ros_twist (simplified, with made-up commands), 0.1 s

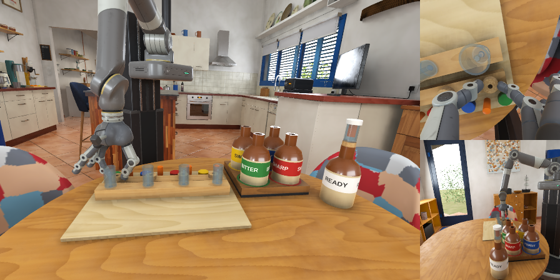R 333 -399 54, 0 0 -100, -87 -49 0, 27, tips 0 -26 176, 30 120 160, 0 25 178, -30 119 162. Camera 936 -707 348, -58 77 -26, 79 61 5

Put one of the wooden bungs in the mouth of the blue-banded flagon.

twist: {linear: {x: 0.002, y: 0.004, z: 0.049}, angular: {x: 0.00, y: 0.00, z: 0.00}}
gripper: {position: 0.012}
thumb: {thumb_x: 0.000, thumb_y: 0.000, thumb_z: 0.000}
index: {index_x: 0.000, index_y: -0.028, index_z: 0.019}
middle: {middle_x: 0.000, middle_y: 0.000, middle_z: 0.000}
ring: {ring_x: 0.000, ring_y: -0.025, ring_z: 0.019}
